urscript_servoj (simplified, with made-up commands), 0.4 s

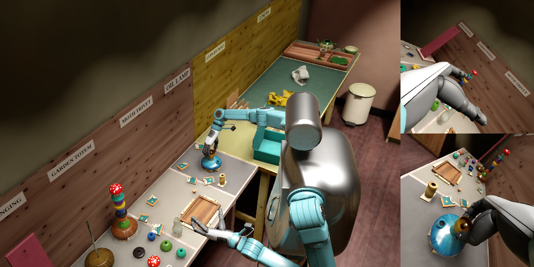R joints 44 55 -45 41 110 -69 -91, 454 -501 106, -2 1 -100, 56 83 -1, 36, tips 15 21 124, 24 72 125, 6 72 125. L joints -23 14 -14 128 27 -6 71, 385 102 296, 51 -86 7, -86 -51 0, 96, tips 15 12 123, 21 -106 124, 4 -106 125. Torso joints 410. Base. Camera 237 1050 1458, 14 -78 -61, -99 -17 -1
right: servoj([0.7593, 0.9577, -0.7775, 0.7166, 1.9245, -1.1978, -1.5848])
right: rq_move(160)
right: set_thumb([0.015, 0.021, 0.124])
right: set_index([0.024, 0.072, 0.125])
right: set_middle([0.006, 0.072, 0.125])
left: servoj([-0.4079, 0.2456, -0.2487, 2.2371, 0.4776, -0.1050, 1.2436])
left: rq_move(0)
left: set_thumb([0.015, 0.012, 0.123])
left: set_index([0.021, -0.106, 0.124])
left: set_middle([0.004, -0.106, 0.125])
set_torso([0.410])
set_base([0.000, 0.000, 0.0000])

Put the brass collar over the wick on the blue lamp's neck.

right: servoj([0.7010, 0.9907, -0.7628, 0.7989, 1.9315, -1.1055, -1.4672])
right: rq_move(199)
right: set_thumb([0.019, 0.062, 0.107])
right: set_index([0.021, 0.050, 0.119])
right: set_middle([0.006, 0.051, 0.117])
left: servoj([-0.4066, 0.2428, -0.2495, 2.2371, 0.4760, -0.1077, 1.2425])
